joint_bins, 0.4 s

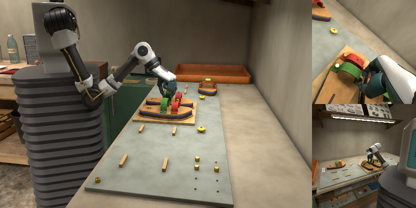R joints 14 -3 122 -18 -99 16, 445 -261 86, 0 0 -100, 91 -42 0, 7, tips 15 32 123, 16 64 124, 7 44 63, -10 43 56, -22 41 51. Torso joints 349. Base. Camera 125 -1321 429, 23 92 -33, 97 -25 -1

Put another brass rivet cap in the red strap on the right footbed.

143 127 135 125 107 121 37 128 125 129 127 130 129 128 127 134 128 127 132 128 127 131 128 128 128 128
